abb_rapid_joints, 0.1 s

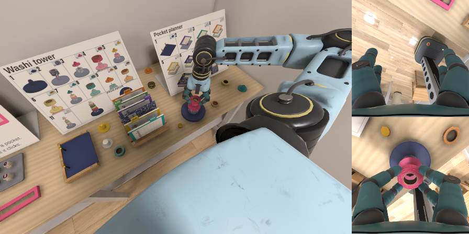R joints 64 95 -73 133 -95 82 1, 330 -346 100, 0 0 -100, -79 -61 0, 28, tips 19 -23 130, 19 22 130, -19 22 130, -19 -22 130. L joints 110 111 -83 130 -79 115 -49, 267 432 248, -1 0 -100, 34 -94 -1, 112, tips 19 66 131, 19 -66 131, -19 -66 131, -19 66 131. Torso joints 671. Base. Head -40 59. Camera 104 -44 556, 40 -33 -85, -64 -77 0
T_ROB_R: MoveAbsJ [64.2,95.0,-73.3,133.0,-94.7,82.1,0.9], vmax, fine, tool0;
T_ROB_R: g_MoveTo 28.2;
T_ROB_R: Set_thumb [18.8,-22.5,130.4];
T_ROB_R: Set_index [18.6,21.9,130.5];
T_ROB_R: Set_middle [-18.6,22.5,130.3];
T_ROB_R: Set_ring [-18.6,-22.3,130.3];
T_ROB_L: MoveAbsJ [110.2,111.2,-82.9,129.7,-78.6,114.9,-49.5], vmax, fine, tool0;
T_ROB_L: g_MoveTo 111.7;
T_ROB_L: Set_thumb [18.6,66.1,131.0];
T_ROB_L: Set_index [18.6,-66.1,131.0];
T_ROB_L: Set_middle [-18.6,-66.1,131.0];
T_ROB_L: Set_ring [-18.6,66.1,131.0];
Set_torso [671.3];
Set_base [0.0,0.0,0.0];
Set_head [-40.0,58.7];

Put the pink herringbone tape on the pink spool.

T_ROB_R: MoveAbsJ [64.1,95.0,-73.4,133.1,-94.9,81.6,1.0], vmax, fine, tool0;
T_ROB_R: g_MoveTo 13.1;
T_ROB_R: Set_thumb [18.6,-17.3,129.1];
T_ROB_R: Set_index [19.6,13.7,128.4];
T_ROB_R: Set_middle [-17.6,14.3,128.2];
T_ROB_R: Set_ring [-17.6,-14.0,128.1];
Set_base [-0.1,-0.2,0.0];
